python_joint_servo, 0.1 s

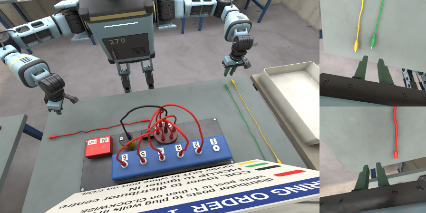R joints 124 60 -114 113 -103 94 -36, 447 -393 114, 0 -40 -92, 100 -1 1, 19. L joints 135 97 -121 103 -95 84 7, 348 579 91, 0 1 -100, 0 -100 -1, 26. Torso joints 453. Base. Camera 934 92 765, -54 5 -84, 16 99 -4
right.servo_j([2.157, 1.039, -1.988, 1.965, -1.806, 1.641, -0.630])
right.gripper.move(0.019)
left.servo_j([2.361, 1.690, -2.107, 1.797, -1.654, 1.471, 0.122])
left.gripper.move(0.026)
torso.move(0.453)
base.move(0.000, 0.000, 0.000)

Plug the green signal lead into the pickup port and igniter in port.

right.servo_j([2.157, 1.040, -1.988, 1.966, -1.806, 1.641, -0.630])
left.servo_j([2.271, 1.593, -2.181, 1.701, -1.626, 1.298, 0.116])
